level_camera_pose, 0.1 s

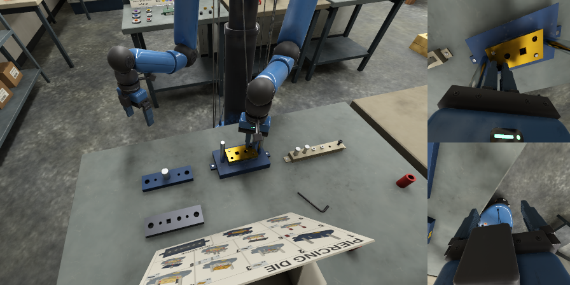R -294 528 566, -4 100 -6, -86 0 51, 94. L 118 569 462, 0 100 -1, -97 0 26, 12. Base. Camera 645, -2 77 64, 100 3 0
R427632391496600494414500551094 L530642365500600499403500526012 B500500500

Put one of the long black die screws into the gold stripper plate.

R426632391 L529643365499600499403500526027
